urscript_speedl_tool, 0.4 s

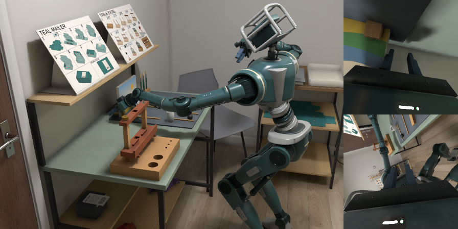R 379 557 2117, -54 50 -67, 30 87 40, 24. L -357 784 1893, -79 57 24, -29 0 -96, 36. Base. Camera 835, -1 39 92, 100 3 0

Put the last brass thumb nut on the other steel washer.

speedl(in_tool([0.000, 0.000, 0.000, 0.00, 0.00, 0.00]), a=5) # right
rq_move(200) # right
speedl(in_tool([0.003, -0.077, 0.002, -0.01, 0.02, 0.01]), a=5) # left
rq_move(170) # left
set_base([0.000, 0.000, 0.000])
